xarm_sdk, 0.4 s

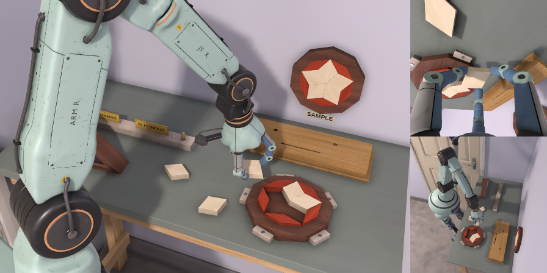R 394 -96 958, 26 -5 -96, 92 32 23, 48, tips 0 -32 147, 28 16 147, -28 16 147. Base. Camera -283 -524 1621, 62 51 -59, 64 -77 1
arm.set_servo_cartesian([393.9, -95.8, 957.6, 166.3, 7.6, 107.3])
arm.set_gripper_position(287)
arm.move_thumb(0.0, -31.6, 146.6)
arm.move_index(28.0, 16.3, 146.5)
arm.move_middle(-27.7, 16.0, 146.5)
base.move(0.0, 0.0, 0.0)

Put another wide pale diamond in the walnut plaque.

arm.set_servo_cartesian([395.9, -147.8, 951.7, 177.4, 2.1, 117.3])
arm.set_gripper_position(198)
arm.move_thumb(0.0, -26.3, 145.3)
arm.move_index(20.5, 12.3, 144.5)
arm.move_middle(-20.2, 12.1, 144.6)
base.move(0.0, -0.1, 0.0)
